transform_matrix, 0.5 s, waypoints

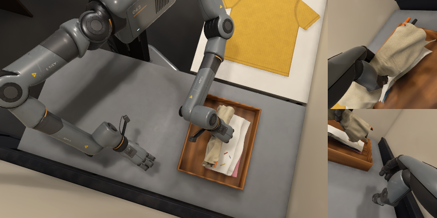R 452 -383 128, 23 8 -97, 97 7 23, 50, tips 17 13 124, 27 80 124, 6 80 124, -16 80 121. L 611 -107 136, -8 10 -99, -96 -28 5, 3, tips 17 -38 122, 25 -60 124, 6 -56 124, -13 -55 121. Base. Camera 522 -340 1165, -14 14 -98, 71 70 0
right matrix: -0.089 0.970 0.225 0.452 0.994 0.072 0.084 -0.383 0.065 0.231 -0.971 0.128; gripper: 0.050; thumb: 0.017 0.013 0.124; index: 0.027 0.080 0.124; middle: 0.006 0.080 0.124; ring: -0.016 0.080 0.121
left matrix: 0.271 -0.959 -0.082 0.611 -0.955 -0.278 0.105 -0.107 -0.123 0.050 -0.991 0.136; gripper: 0.003; thumb: 0.017 -0.038 0.122; index: 0.025 -0.060 0.124; middle: 0.006 -0.056 0.124; ring: -0.013 -0.055 0.121
base: 0.000 0.000 0.000

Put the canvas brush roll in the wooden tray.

right matrix: -0.090 0.970 0.225 0.452 0.994 0.072 0.084 -0.383 0.065 0.232 -0.971 0.128; thumb: 0.017 0.013 0.123; index: 0.026 0.080 0.124
left matrix: 0.299 -0.951 -0.076 0.609 -0.947 -0.306 0.102 -0.109 -0.120 0.041 -0.992 0.086; gripper: 0.000; thumb: 0.018 -0.047 0.118; index: 0.024 -0.052 0.121; middle: 0.006 -0.054 0.123; ring: -0.013 -0.054 0.121
